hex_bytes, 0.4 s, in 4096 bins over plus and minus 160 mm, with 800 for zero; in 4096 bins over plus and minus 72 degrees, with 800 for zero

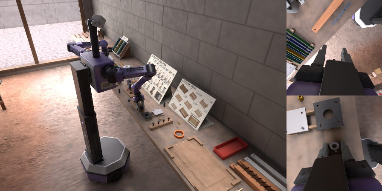R -28 1102 1551, 23 86 -45, -89 -1 -46, 41. L -434 880 2167, 0 100 0, -49 0 -87, 48. Base. Camera 1131, 0 52 85, 100 1 0

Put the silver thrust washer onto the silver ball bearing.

7F47FF81280080080090D8008008008008008007E1800800800
